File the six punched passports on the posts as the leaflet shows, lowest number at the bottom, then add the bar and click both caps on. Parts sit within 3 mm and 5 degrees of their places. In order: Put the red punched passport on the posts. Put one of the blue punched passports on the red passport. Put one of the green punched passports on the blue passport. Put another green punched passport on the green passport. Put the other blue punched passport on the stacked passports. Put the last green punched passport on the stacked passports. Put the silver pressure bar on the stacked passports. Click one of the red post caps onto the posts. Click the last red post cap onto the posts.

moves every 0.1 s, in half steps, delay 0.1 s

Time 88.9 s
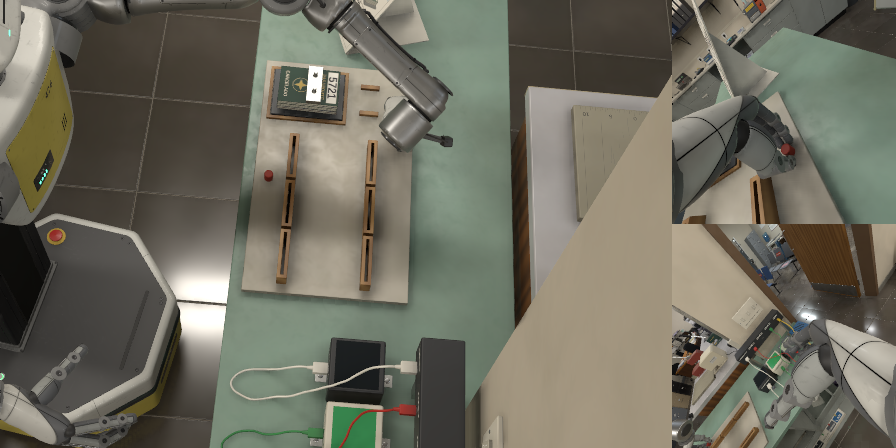C562 R442860369569537563557526422103t509490633i525612635m507613635r489613631e350910351 L566946533500600500494500400016t516467634i525436636m507435635r489456571e502857555

Lt501496500i500505500m500505500
Lt501496500i500505500m500505500
Lt500501500i500505500m499500500
Lt500496499i500502499m500502499
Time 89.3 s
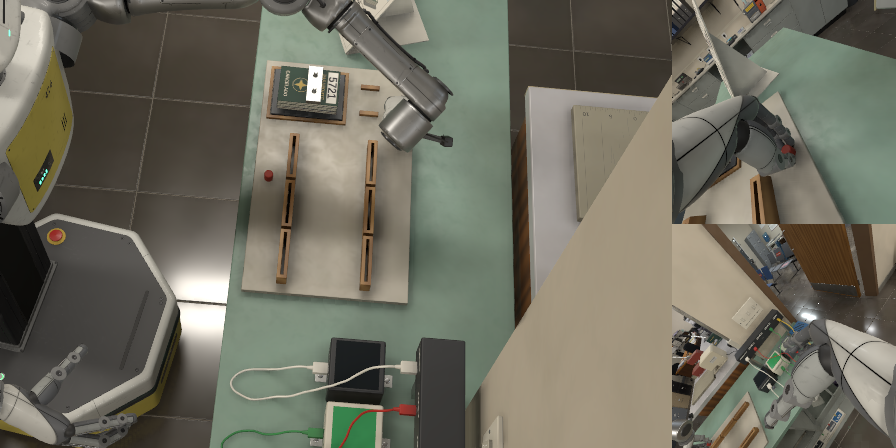C562 R442860369569537563557526422103t509490633i525612635m507613635r489613631e350910351 L566945533500600500494500400012t516467635i526440636m507438636r489456571e502857555

Lt501490497i499503498m500504498r500500498
L500496502t501488497r500500497
L500484502t501490497r500500497
L493468505t501491498i499505499m499505498r500500497
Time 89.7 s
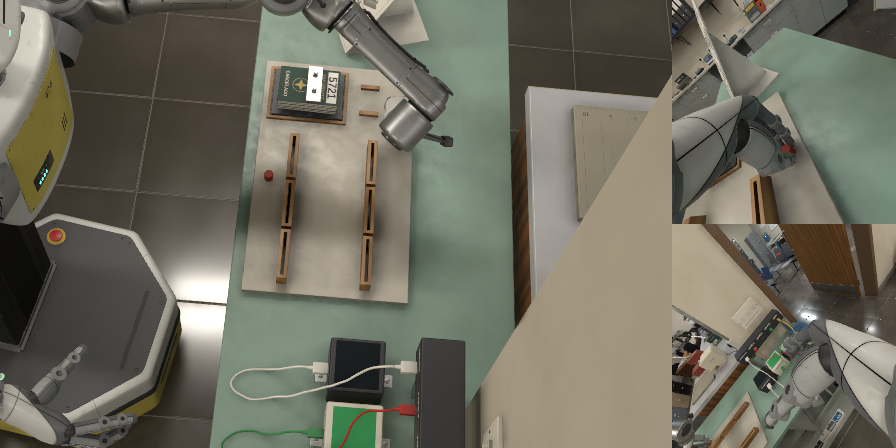C562 R442860369569537563557526422103t509490633i525612635m507613635r489613631e350910351 L566945533500600500494500400010t516464634i526439635m507438636r489456568e502857555

L467452517t501491498r500500497
L439446530t501491498r500500497
L419446541t501490497i499505498m500506498r500499497
L411452546t501489496i499506497m500506497r500499497
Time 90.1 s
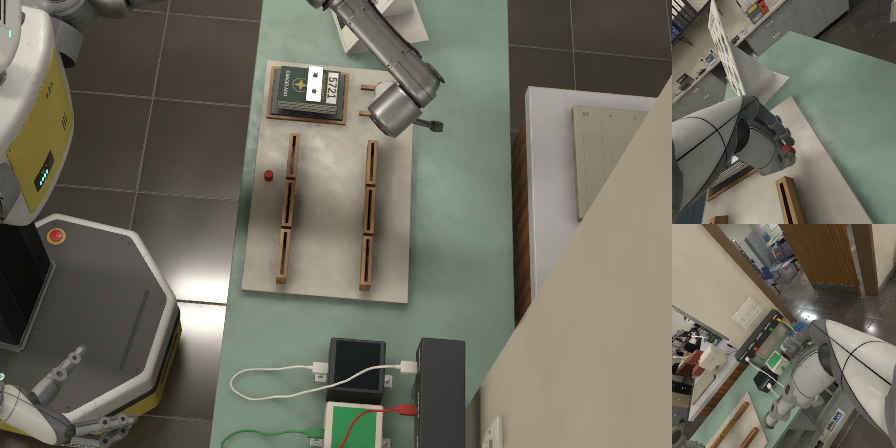C562 R442860369568537563557526422103t509490633i525612635m507613635r489613631e350910351 L556935538501600500493500400009t516464634i526440636m506438635r489456565e499845567

L409458545t501487496r500499497
L409460545t501487496m500506497r500499497e466450566
L409462545t501487496
L407466545t501488496r500499499
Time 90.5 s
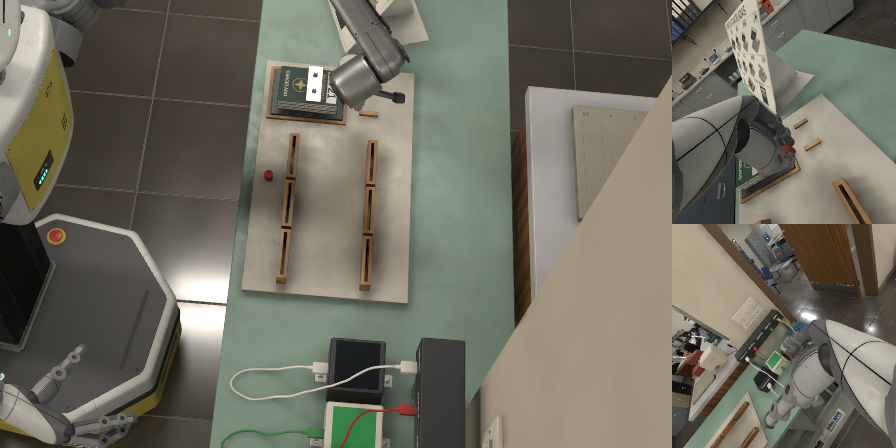C562 R442860369569537563557526422103t509490633i525612635m507613635r489613631e350910351 L535925548502600499493500400009t516464634i526440635m507438635r489454561e491834582

L411486546t501488496r500499499
L419506541t501488496
L445524528t501488496
L472532514t501488497
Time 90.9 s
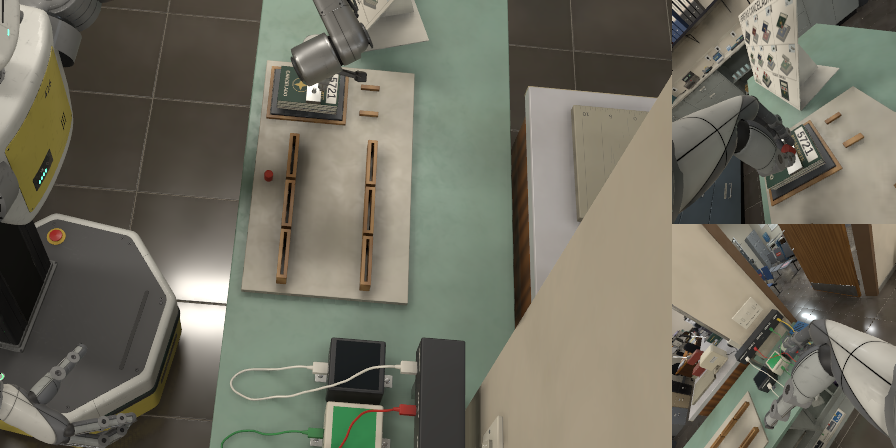C562 R442860370569537563557526422103t509490633i525612635m507613635r489613631e350910351 L522926554501600499493500400009t516464634i526440635m507438635r489454560e485832593

L489524506t501488497
Lt501488497
Lt501487496
Lt501487496
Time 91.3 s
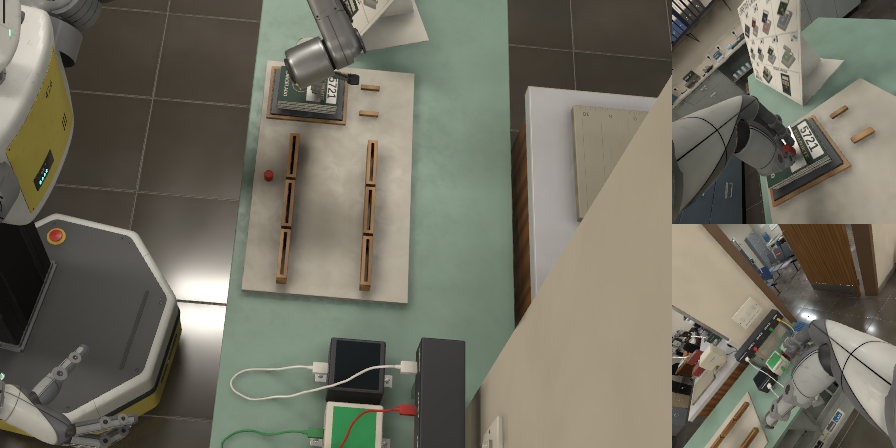C562 R442860369569537563557526422103t509490633i525612635m507613635r489613631e350910351 L521929555500600500494500400009t516464634i526440635m507438635r489454560e486834593

Lt501485496i498507498m499508497
Lt502481494i498509497m499510496
L497500504t502481493m499510495
L495500503t502480493i498510496m499511495
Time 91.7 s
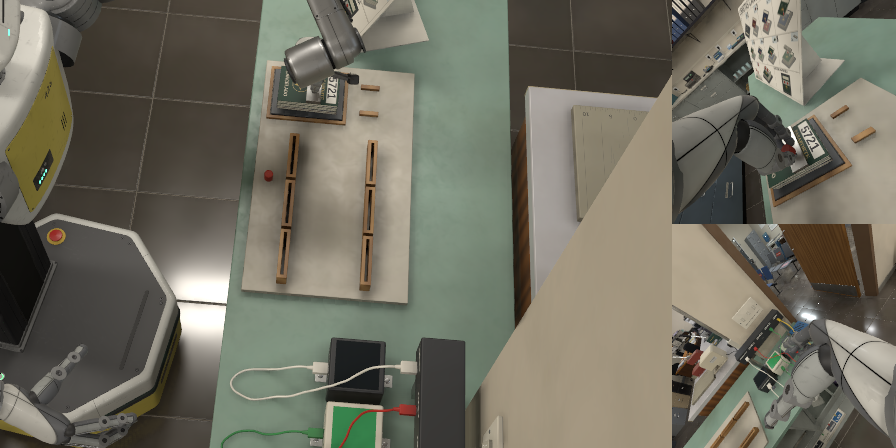C562 R442860369569537563557526422103t509490633i525612635m507613635r489613631e350910351 L520929555500600500494500400008t516463634i526440635m506439635r489454560e486834593

L495502503t502481493
L498506502t502481493m500511495
L498512502t502481494
L500514502t501482494
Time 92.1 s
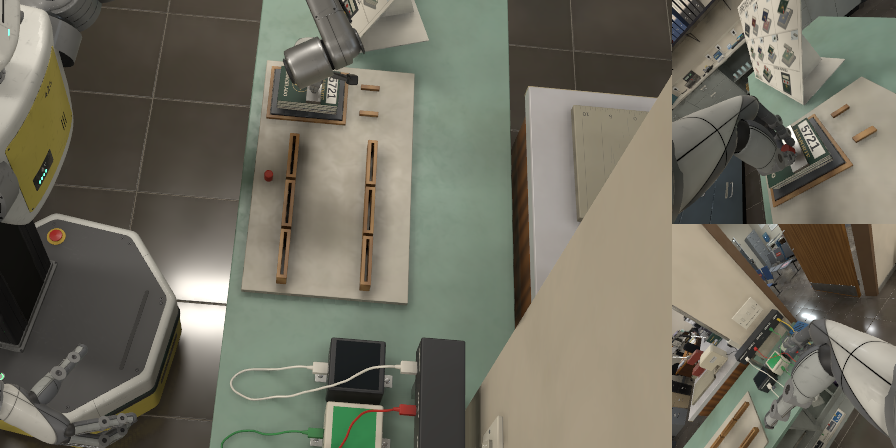C562 R442860369569537563557526422103t509490633i525612635m507613635r489613631e350910351 L520931555500600500494500400007t516463634i526441635m507438636r489454560e486834593

L500514502t501481494
L498514502t502481493
L498512502t502481493
L498512502t502481493
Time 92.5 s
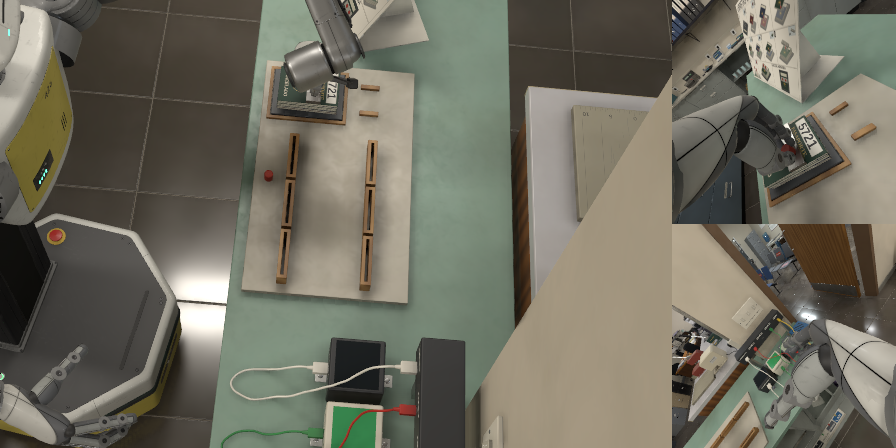C562 R442860369569537563557526422103t509490633i525612635m507613635r489613631e350910351 L520933555500600500494500400007t516463634i526441635m507439636r489454560e487836593

Lt502481493
Lt502481494
Lt502481494
L497508504t502481494
L497500504t502481493
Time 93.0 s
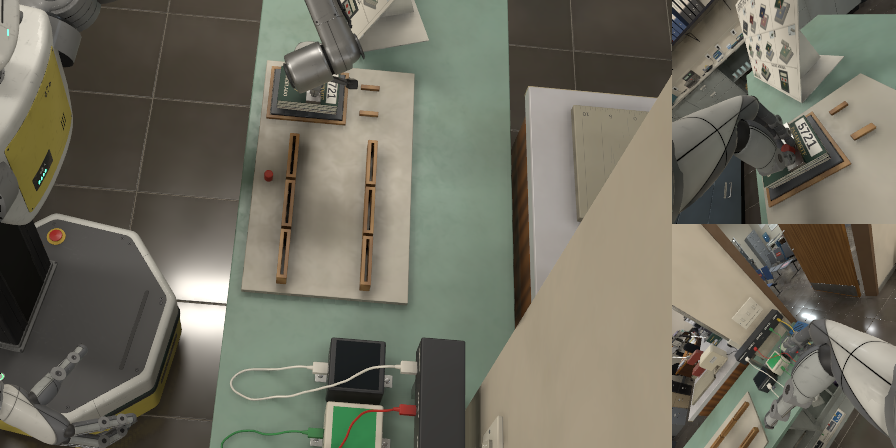C562 R442860369569537563557526422103t509490633i525612635m507613635r489613631e350910351 L520933555500600500494500400007t516463634i526441635m507439635r489454560e487836593

L497494504t502480493i497508497
L496494501t502480493
L496494501t502480493
Lt502480493i498509497
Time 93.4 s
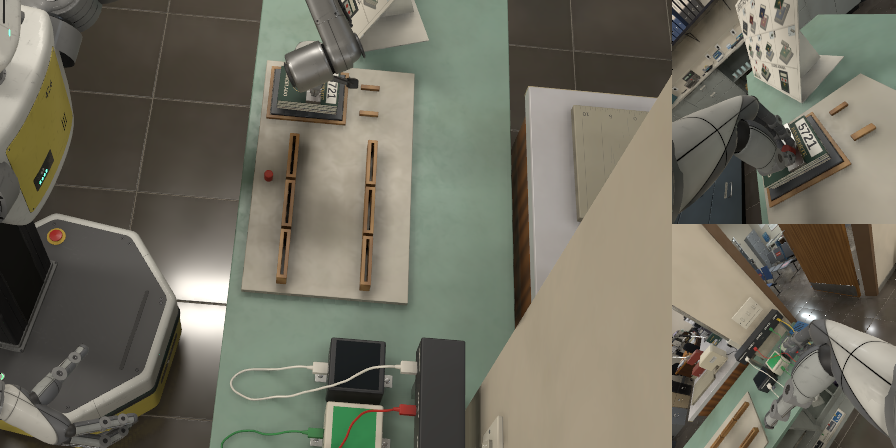C562 R442860369569537563557526422103t509490633i525612635m507613635r489613631e350910351 L520932555500600500494500400007t516463634i525441635m507439636r489454560e487836593

Lt502481493
Lt501485496i499507498m499509496
L498498502t500495499i499502499m500503499
L498500502t500501500i499499500m500499500
hold
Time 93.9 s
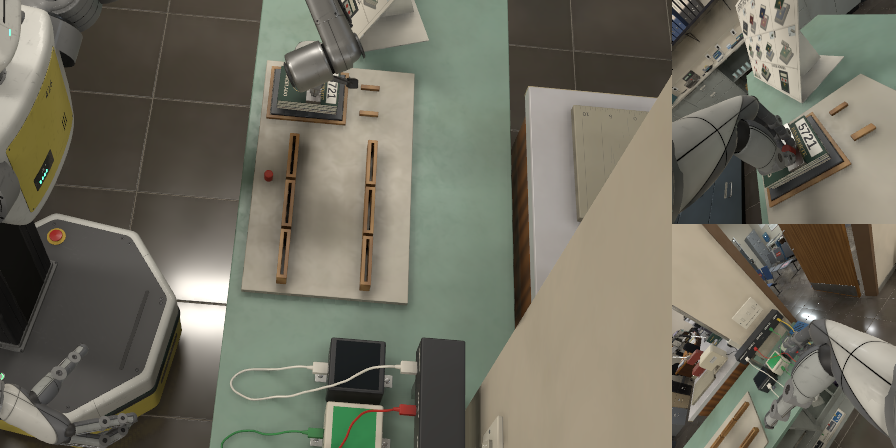C562 R442860369569537563557526422103t509490633i525612635m507613635r489613631e350910351 L520932555500600500494500400009t516465634i526440636m507438636r489454560e487836593

L495498503i500499500m500499500
L495492503t500500499i500499500m500499500
L498484502t500502500i500497500m500497500
L498468502t499506500i500491499m500492500r500501503e494480499
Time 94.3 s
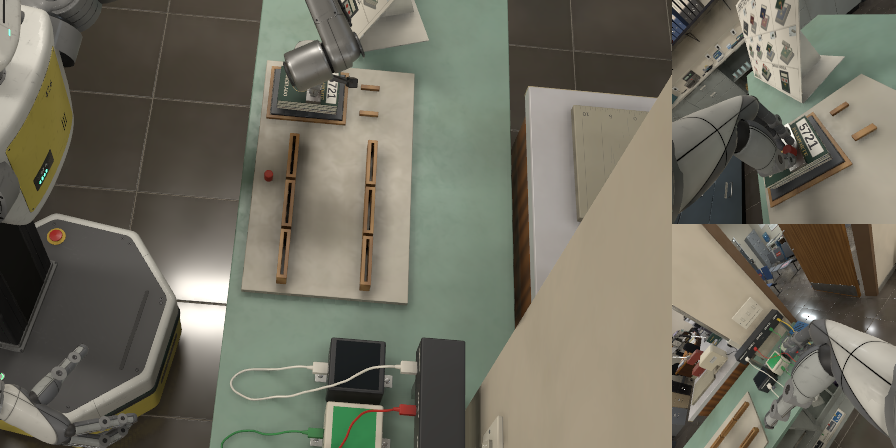C562 R442860369569537563557526422103t509490633i525612635m507613635r489613631e350910351 L520931555500600500494500400014t516467634i526437636m507435636r489454560e486835593

L497458495500498500500t498509500i500488499m500490499r500501506
L484460469500492500500t499506500r500501506
L470474441500486500500t500502500m500496500r500501506
L461496420500482500500r500501505
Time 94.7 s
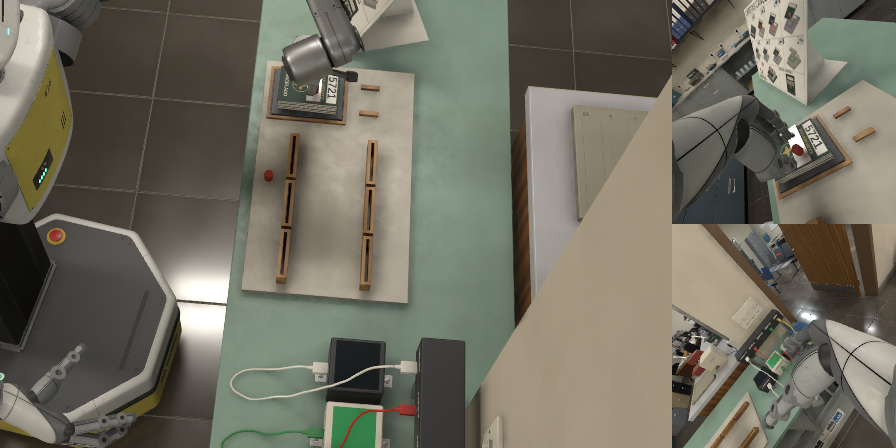C562 R442860370569537563557526422103t509490633i525612635m507613635r489613631e350910351 L517924549501600500499500400031t515474634i526426635m507426635r489455567e487831590

L460516413500480502500r500501504
L458530415500480502500e539526423
L457536417500482500500r500501501e538530421
L457536417500482500500i500500501e534532420
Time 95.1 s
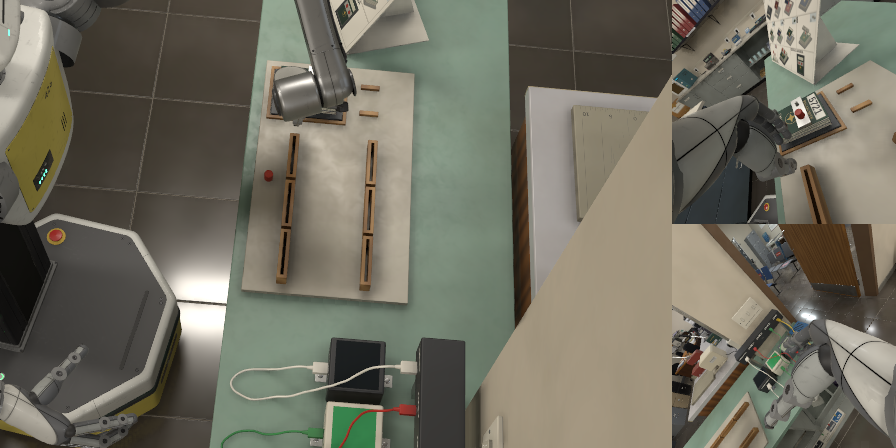C562 R442860369569537563557526422103t509490633i525612635m507613635r489613631e350910351 L508930529501600501514501401031t515473634i526425635m507426636r489456571e494836575

L459534417498482502500
L461534422498482502500
L464532430498484500500
L472524445498488500500
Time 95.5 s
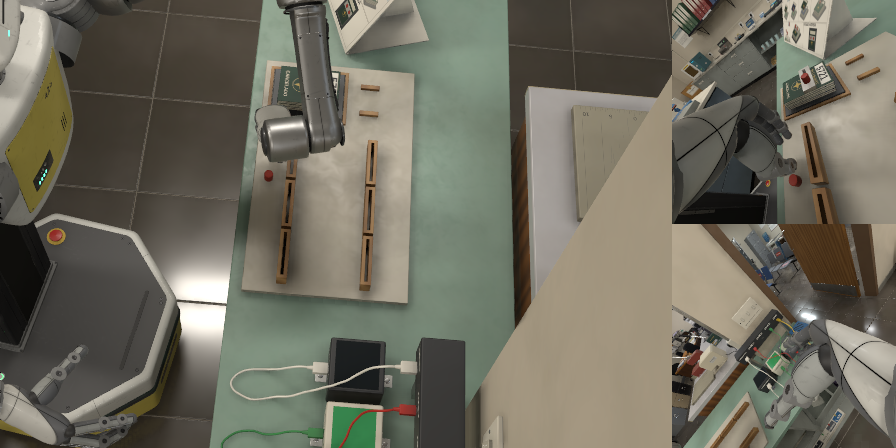C562 R442860369569537563557526422103t509490633i525612635m507613635r489613631e350910351 L501936515500600501525501403031t515473634i526425636m507426636r489457571e500843560

L479516465498492500500
L490508482
hold
hold
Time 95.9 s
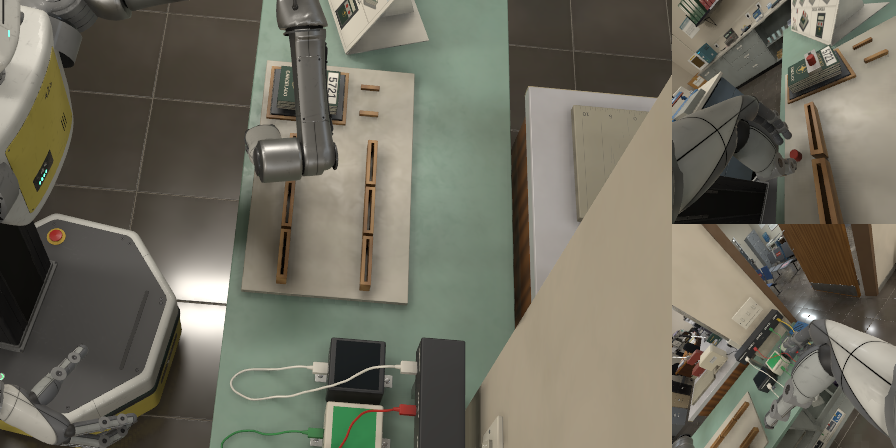C562 R442860369569537563557526422103t509490633i525612635m507613635r489613631e350910351 L499938510500600500528500404031t515473634i526425636m507426636r489457571e501846555

L497498504
L497500504
L497514504
L495530503500500502500
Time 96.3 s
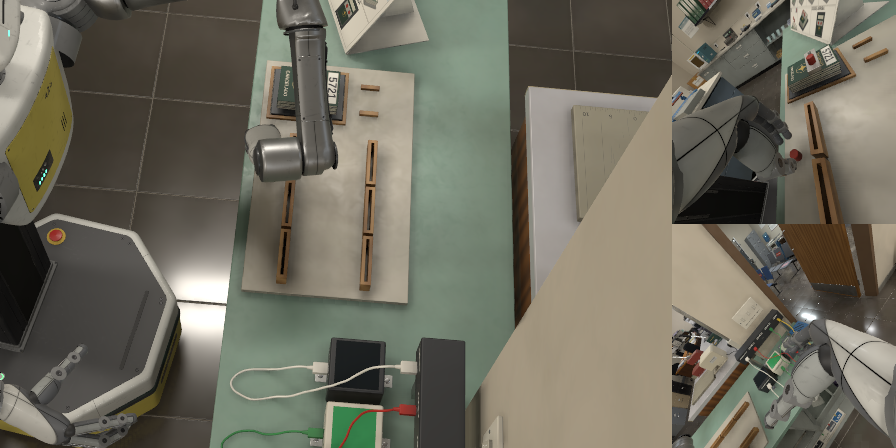C562 R442860369569537563557526422103t509490633i525612635m507613635r489613631e350910351 L498939510500600500528500404031t515473634i526425636m507426636r489457571e501846555

L495536503
L497530504
L499516504
hold
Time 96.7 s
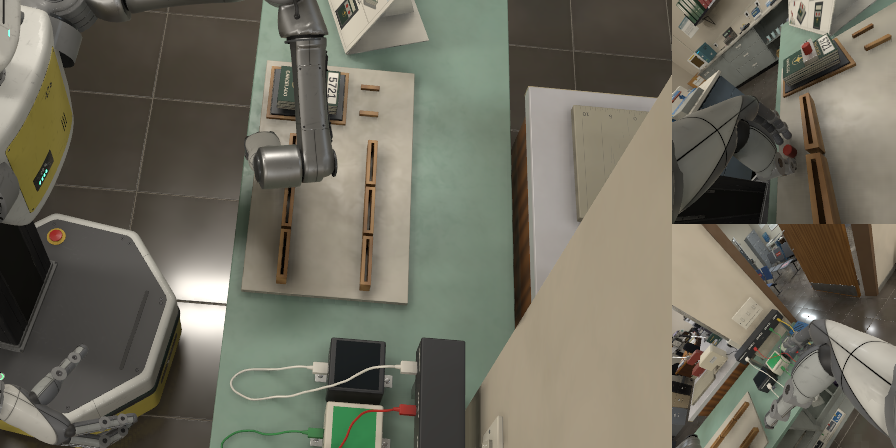C562 R442860369569537563557526422103t509490633i525612635m507613635r489613631e350910351 L498945510499600500528500404031t515473634i526425636m507426636r489457571e501851554

L498500502
hold
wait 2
Lt501496500i500505500m500504500
Lt501495500i500507500m500505500
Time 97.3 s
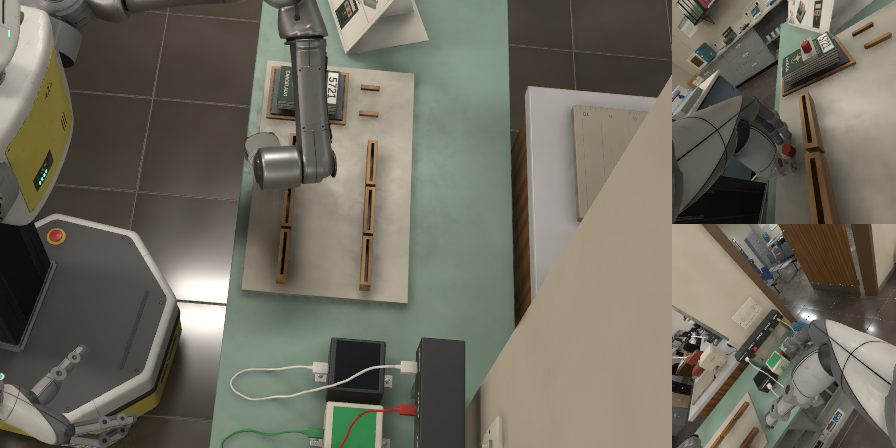C562 R442860369569537563557526422103t509490633i525612635m507613635r489613631e350910351 L498946510499600500528500404031t515473634i526426636m507426636r489457571e501851554

Lt501495500i500507500m500506500
Lt501496500i500507500m500506500
Lt501496500i500507499m500506499
Lt501496500i500507499m500506499
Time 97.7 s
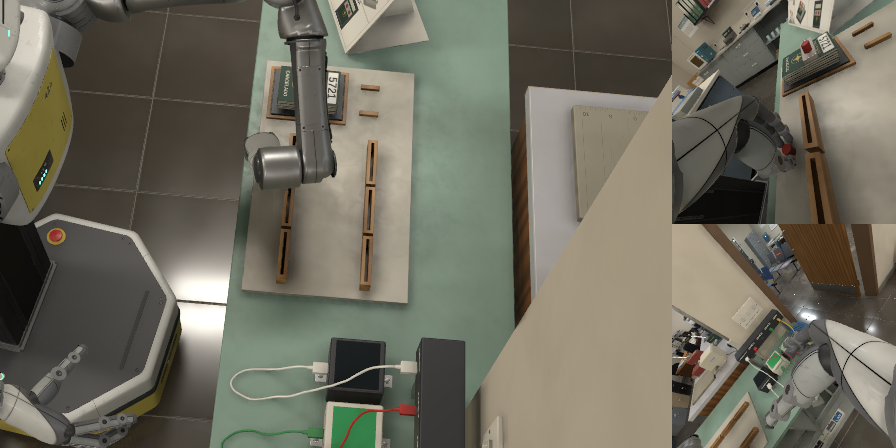C562 R442860369569537563557526422103t509490633i525612635m507613635r489613631e350910351 L498946510499600500528500404015t516467634i526436636m507435635r489457571e501851554

Lt501496500i500506500m500505500
Lt500501500i499500500m500504500
Lt500499499i499502499m500499500
Lt501493498i499504498m500501499
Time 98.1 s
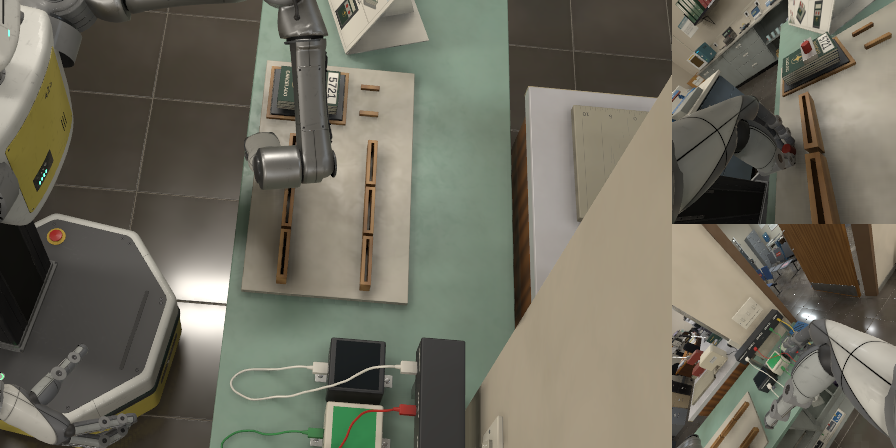C562 R442860369569537563557526422103t509490633i525612635m507613635r489613631e350910351 L498946510499600500528500404012t516467635i526438636m507439635r489457571e501851554

Lt501488497i499506498m500503498r500500497
Lt501487497i499506498m500505498
L498490502t501489497i499507498r500500497
L498474502t501489497r500500497
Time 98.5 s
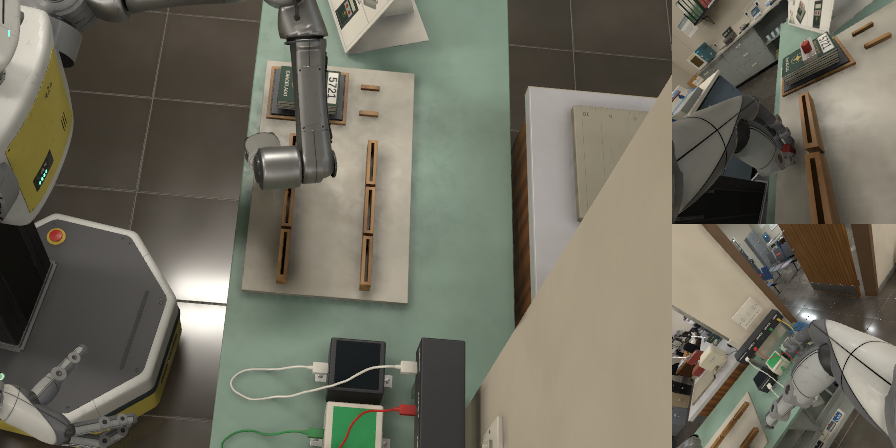C562 R442860369569537563557526422103t509490633i525612635m507613635r489613631e350910351 L498946510499600500528500404009t516464634i526439636m507438635r489457568e501850554

L505460519t501489497r500500497
L517454549t501489497r500500497
L528452575t501489497r500499497
L533456590t501488497r500499497e477456577
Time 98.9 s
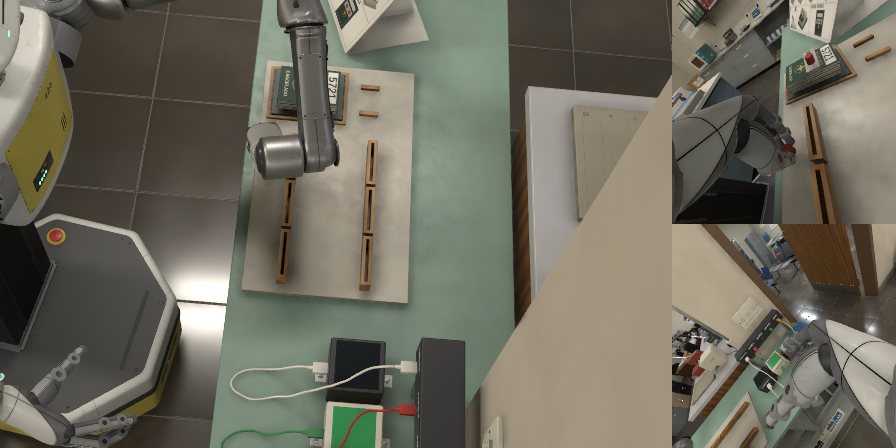C562 R442860369569537563557526422103t509490633i525612635m507613635r489613631e350910351 L501936518500600500528500404009t516464634i526439636m507438635r489456564e499844564

L535462594t501488496m499505497r500499497
L535464592t501488496i498507497r500499498
L535466592t501488496
L537466594t501488496i498508497m500504498r500498499
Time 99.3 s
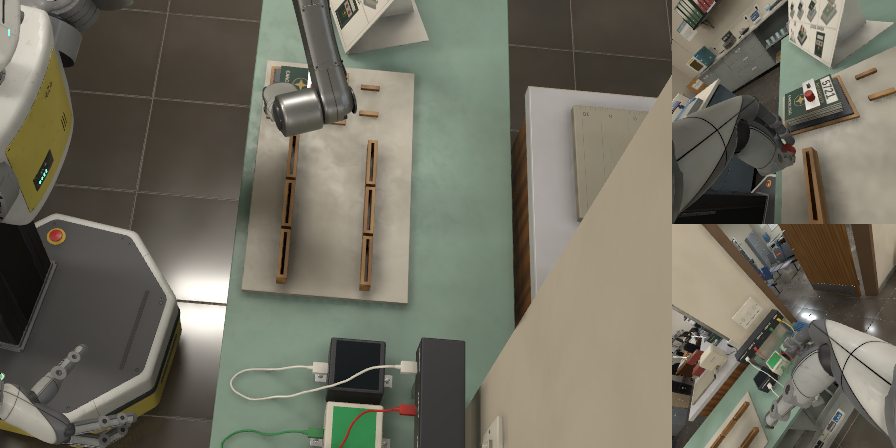C562 R442860369569537563557526422103t509490633i525612635m507613635r489613631e350910351 L508930534499600499528500404008t516464634i526439636m506439634r489455561e493837580

L537468594t501488497m500504499
L537472596t500488497
L533484594t500488497
L532504585t500488496e473498545
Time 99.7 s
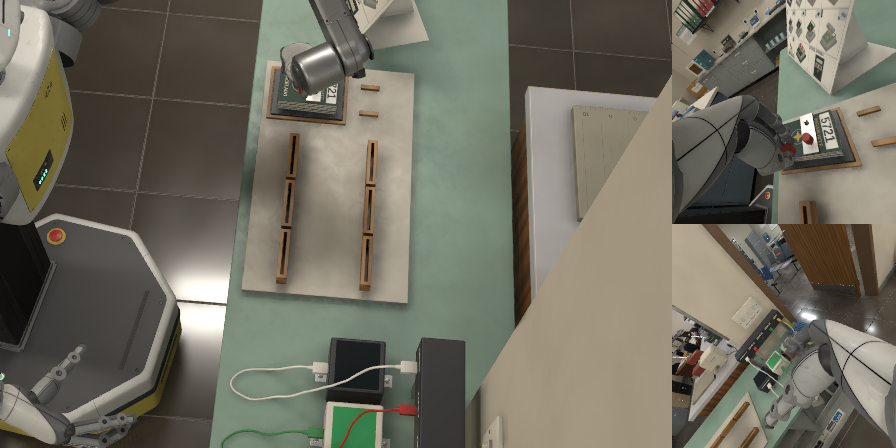C562 R442860369569537563557526422103t509490633i525612635m507613635r489613631e350910351 L517924556499600499528500404008t516463634i526439636m506439635r489453560e485834594

L525520566t500488496e486506526
L514530540t500488496e499512510
L506526517t500489496
L501514506t500493498i498506498m500502499
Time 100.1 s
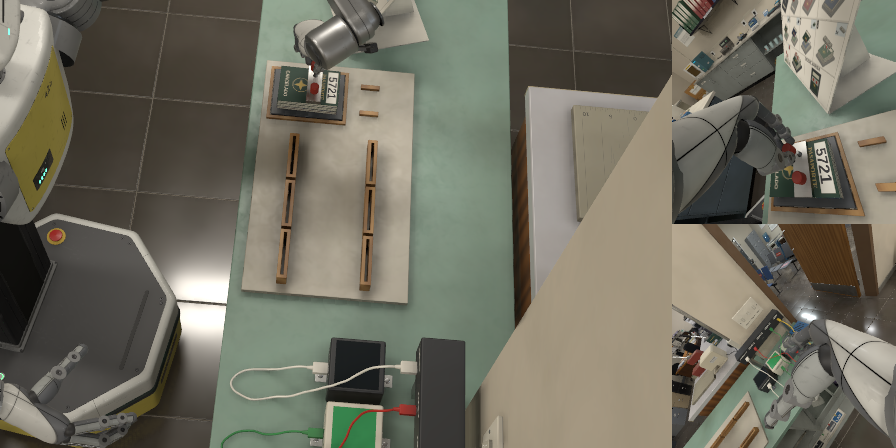C562 R442860370569537563557526422103t509490633i525612635m507613635r489613631e350910351 L521928565499600500528500404008t516463634i526439636m506439635r489453560e484836598

L498504502t500492498
Lt500492498
Lt500492498
Lt500492498
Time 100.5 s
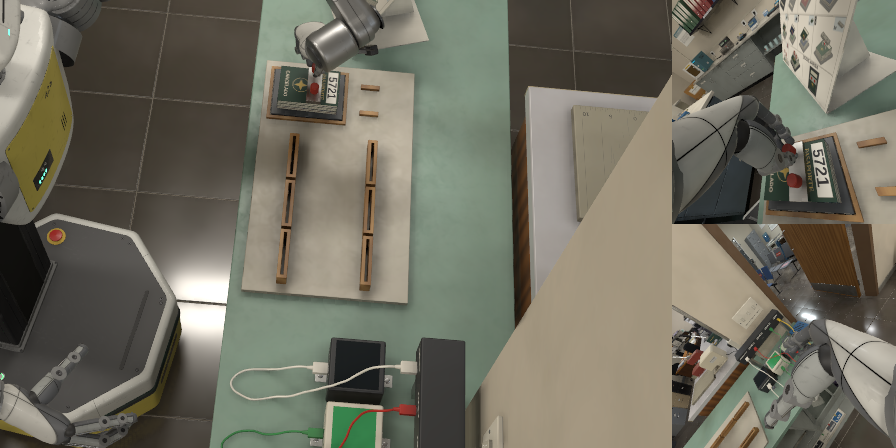C562 R442860370569537563557526422103t509490633i525612635m507613635r489613631e350910351 L521929565499600500528500404009t516464634i526439636m506439635r489453560e484836598

Lt500490497i499507498m500503499
L500500500t500487496i498508497m500504498
L500504500498498498500t500487496i498509497
L500508500t500486496m500505498
L498510502t500486496
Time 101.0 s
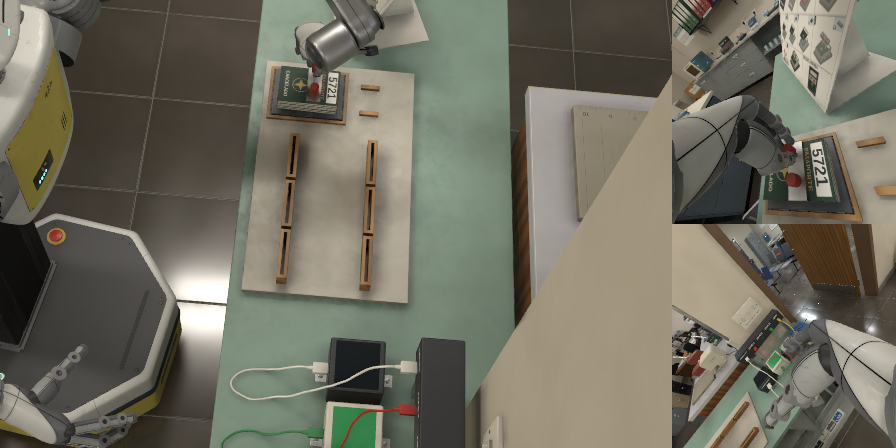C562 R442860369569537563557526422103t509490633i525612635m507613635r489613631e350910351 L521930565500600499529499404008t516464634i526439636m506439634r489453560e484836598

L498512502t500486496
L498514502t500487496
L500514502t500487496
L500514502t500487496
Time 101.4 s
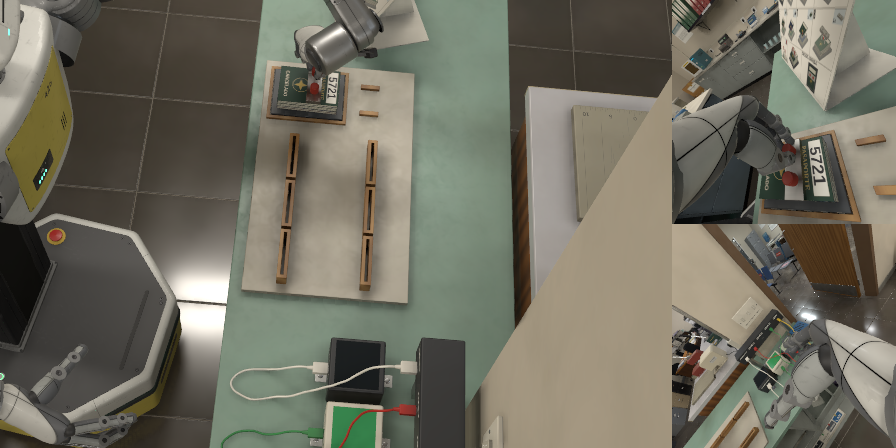C562 R442860369569537563557526422103t509490633i525612635m507613635r489613631e350910351 L521933565500600499529499404008t516464634i526439636m507439634r489453560e485838597

Lt500485495i498510497m500506498
Lt500483494i497511496m500506497
Lt500480493i497511496m500507497
Lt500480493
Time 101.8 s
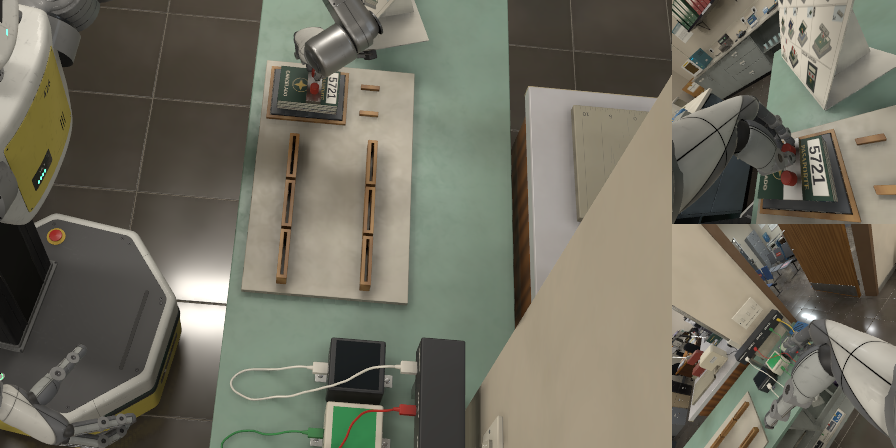C562 R442860369569537563557526422103t509490633i525612635m507613635r489613631e350910351 L521933565500600499529499404008t516464634i526439636m507439634r489453560e485838597

L500508502t500481493
L500500502t500481493
L500494502t500481493
L500494502t500481494
L500494502t500481494
Lt500481494
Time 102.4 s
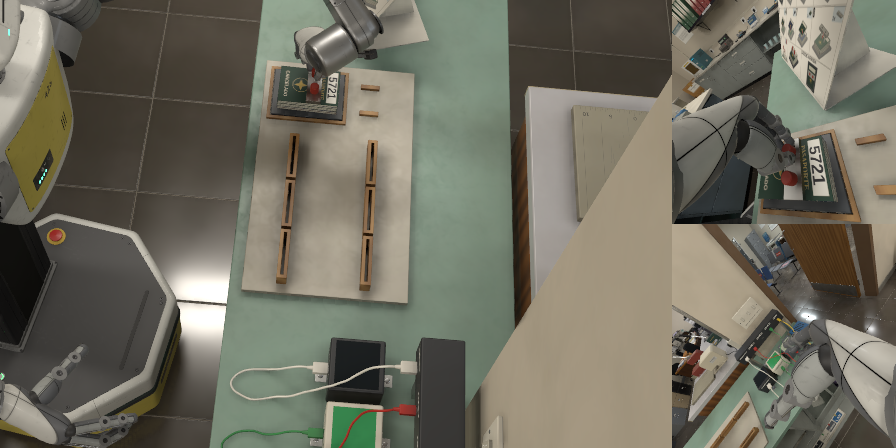C562 R442860369569537563557526422103t509490633i525612635m507613635r489613631e350910351 L521933565500600499529499404008t516464634i526439636m507439635r489453560e485838597

Lt500480493
Lt500485495i498509497m499506498
L500498502t500495499i499503499m500502499
L500500502t500501500i500499500m500499500
hold
L500496502t500501500i500499500m500499500
L500492502m500499500
L498484502t500502500i500497500m500497500
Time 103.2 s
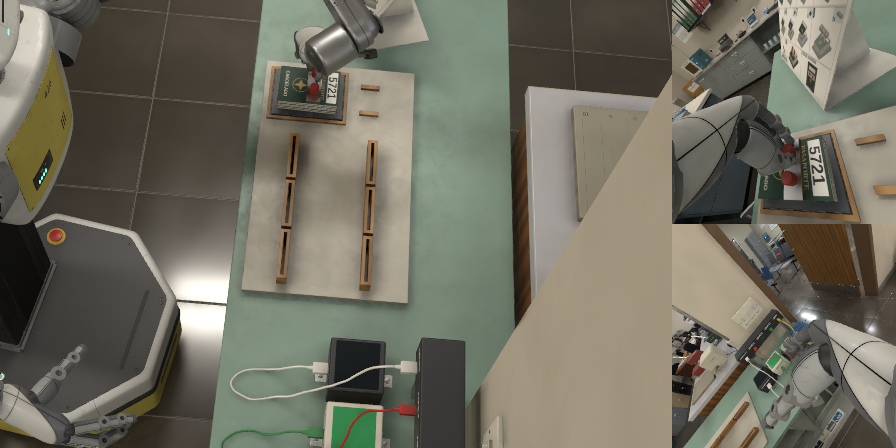C562 R442860369569537563557526422103t509490633i525612635m507613635r489613631e350910351 L521932565500600499529499404012t516466635i526437636m507437635r489453560e484838598

L498470502t499505499i500492499m500492499r500501503
L498454500t499506500i500491500m500491500r500501506
L499434490t499503500i500494500m500494501r500501506
L499420478m500498501r500501506
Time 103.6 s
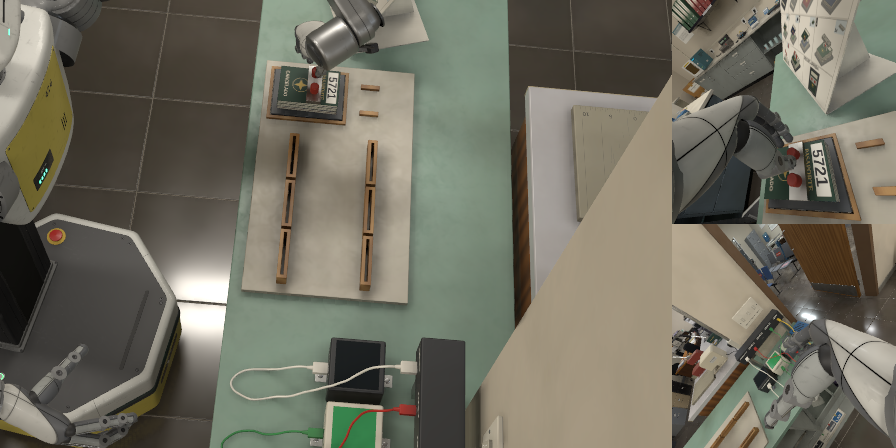C562 R442860370569537563557526422103t509490633i525612635m507613635r489613631e350910351 L521923564501600499529499404026t515471634i526429636m507428635r489455566e482834599

L503412462r500502505e500458474
L509412451
L513418441r500501502e511456449
L514428443e512456443
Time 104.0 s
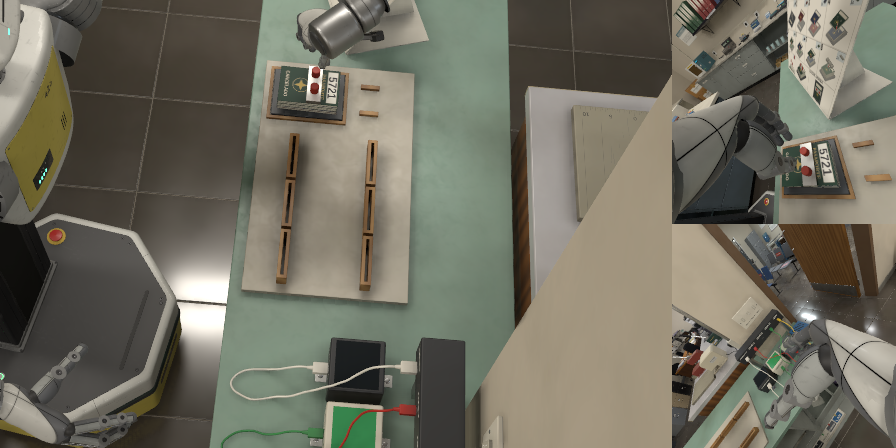C562 R442860369569537563557526422103t509490633i525612635m507613635r489613631e350910351 L523906555501600499529499404026t515471634i526429636m507428636r489457571e482825593

L511444453e511466449
L507462469
L502482486
hold
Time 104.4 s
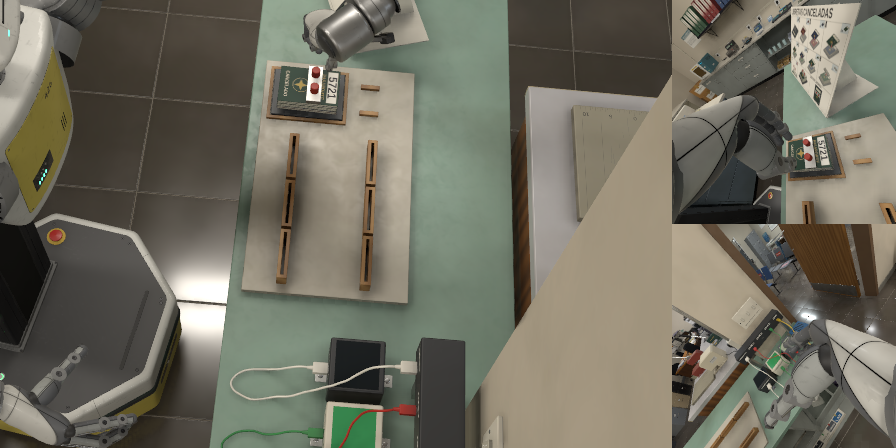C562 R442860369569537563557526422103t509490633i525612635m507613635r489613631e350910351 L525897547500600499529499404026t515471634i526429636m507428636r489457571e483820586

L499498504
hold
hold
hold
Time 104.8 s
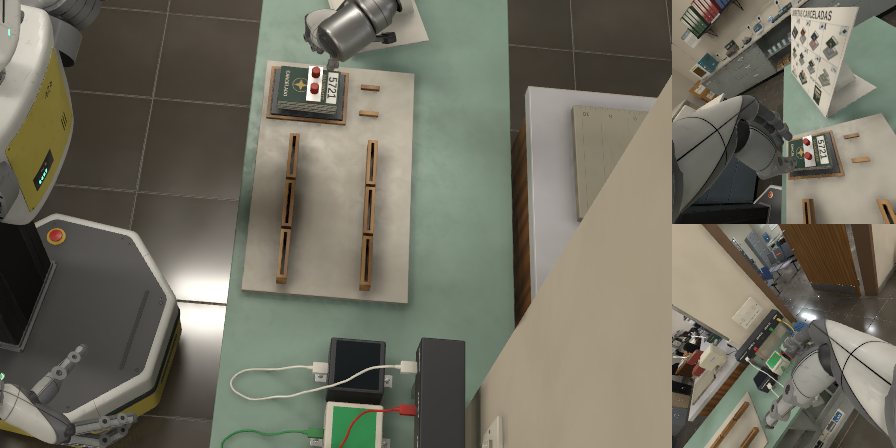C562 R442860369569537563557526422103t509490633i525612635m507613635r489613631e350910351 L525897547500600499529499404026t515471634i526429636m507428636r489457571e483820586

hold
L497500504
hold
hold
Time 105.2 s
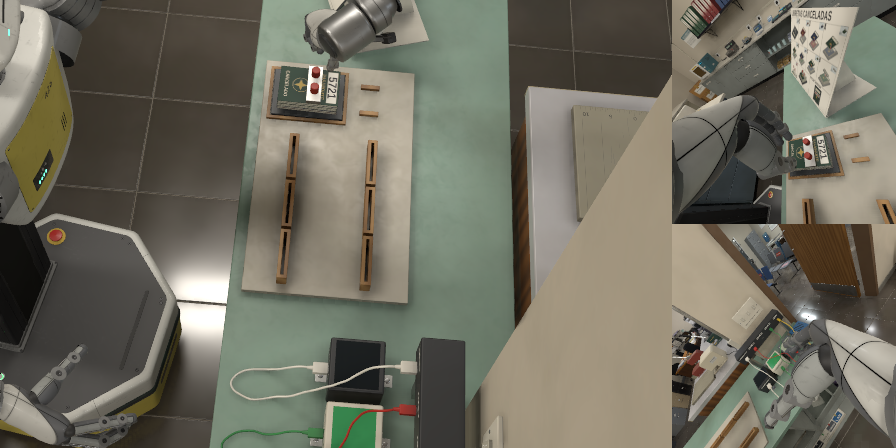C562 R442860369569537563557526422103t509490633i525612635m507613635r489613631e350910351 L525897547500600499529499404026t515471634i526429636m507428636r489457571e483820586

hold
hold
hold
hold
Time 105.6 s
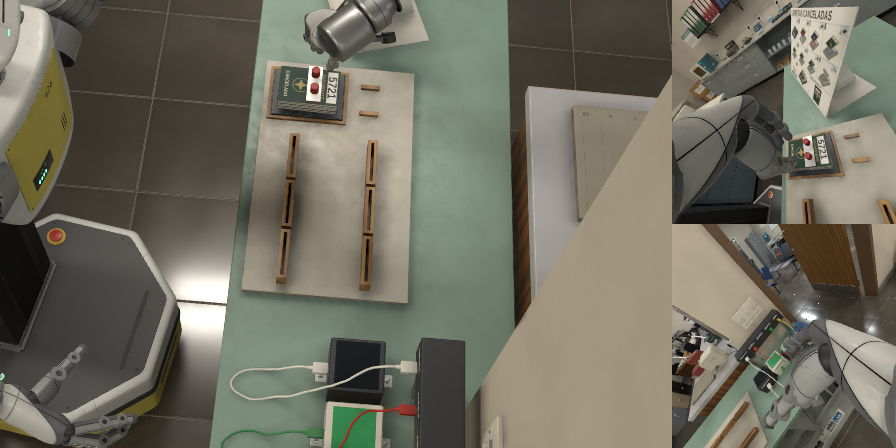C562 R442860369569537563557526422103t509490633i525612635m507613635r489613631e350910351 L525897547500600499529499404026t515471634i526429636m507428636r489457571e483820586

done
